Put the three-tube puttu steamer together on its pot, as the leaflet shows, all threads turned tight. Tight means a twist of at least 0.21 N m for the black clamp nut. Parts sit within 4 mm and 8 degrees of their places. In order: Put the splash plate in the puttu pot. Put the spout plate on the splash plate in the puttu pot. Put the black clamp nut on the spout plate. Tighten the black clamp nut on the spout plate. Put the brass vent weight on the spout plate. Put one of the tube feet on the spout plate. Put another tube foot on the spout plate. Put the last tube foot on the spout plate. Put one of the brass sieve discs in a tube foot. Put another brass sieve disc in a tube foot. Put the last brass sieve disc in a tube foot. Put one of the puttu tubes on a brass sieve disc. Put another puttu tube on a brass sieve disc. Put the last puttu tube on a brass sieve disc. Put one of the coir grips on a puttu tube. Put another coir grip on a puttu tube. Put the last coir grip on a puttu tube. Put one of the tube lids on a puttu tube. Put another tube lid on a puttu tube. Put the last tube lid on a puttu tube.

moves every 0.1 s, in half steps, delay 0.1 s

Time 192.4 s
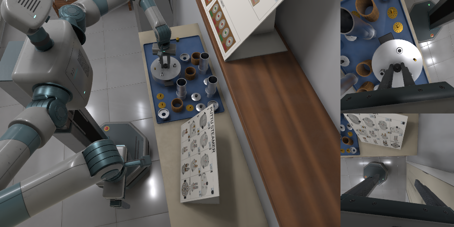C562 R456685283500600500502500400128e379620248 L479775475500600500400500506027e437694548

L496498501500588500500
L496498501500622500500
L496498501500640500500
L498498500500646500500e508482499
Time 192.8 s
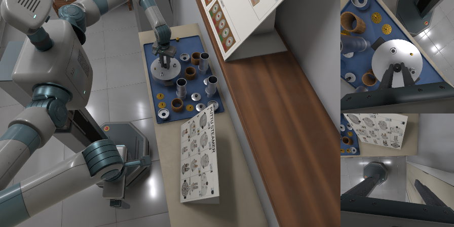C562 R456685283500600500502500400128e379620248 L478775475500600500418500557027e438692548

L498498500500648500500
L498498500500648500500
L498498500500648500500
L498498500500648500500e506484499
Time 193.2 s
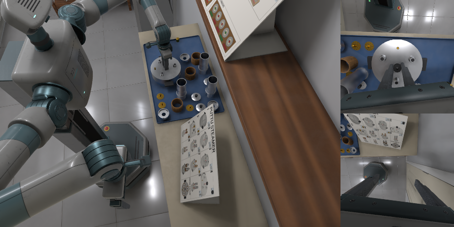C562 R456685283500600500502500400128e379620248 L478775475500600500483500598027e439690548

L498498498500648500500
L498498498500648500500
L498498498500646500500e510480497
L498498498500646500500
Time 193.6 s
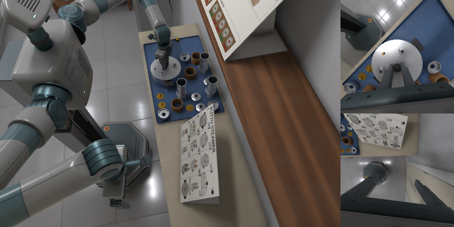C562 R456685284500600500502500400128e379620248 L478775475500600500550500587027e439688548

L498498498500648500500
L498498498500648500500
L498498498500648500500e508482497
L498498498500648500500
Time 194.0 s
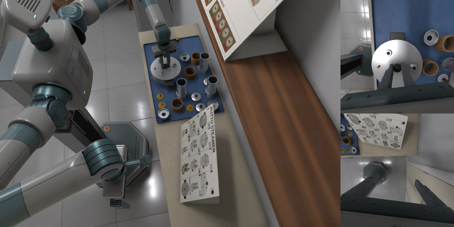C562 R456685284500600500502500400128e379620248 L479775475500600500599500516027e440685548

L496498499500644500500
L496498499500618500500
L496498499500590500500
L495498497500566500500
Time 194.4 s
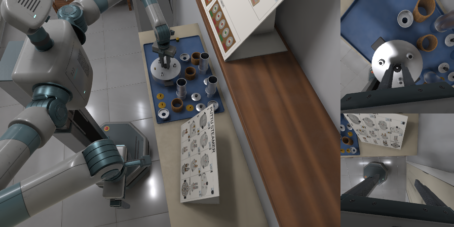C562 R456685283500600500502500400128e379620248 L479775475500600500587500450027e441683547

L495498497500554500500
L495498497500550500500e507492495
L496498499500554500500
L496498499500578500500
